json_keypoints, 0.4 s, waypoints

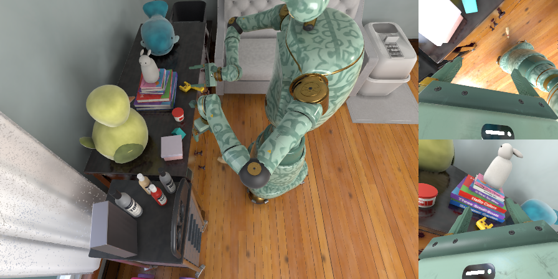R 520 -111 1006, 99 -4 -16, 8 -73 68, 77. L 419 216 993, 11 -13 -99, -78 -62 -1, 110. Camera 318 780 1833, 9 -53 -84, -100 -7 -6
{"right": {"points": [402.0, -105.6, 1025.7, 516.6, -75.6, 973.4, 524.2, -146.1, 1039.6]}, "left": {"points": [405.4, 230.7, 1111.3, 367.8, 175.0, 992.5, 469.4, 256.1, 993.4]}}

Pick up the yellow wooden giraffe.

{"right": {"points": [355.6, -107.3, 977.3, 472.1, -94.1, 927.2, 477.3, -136.0, 1002.2]}, "left": {"points": [379.7, 278.5, 1021.6, 330.8, 230.4, 903.6, 450.8, 280.5, 905.1]}}
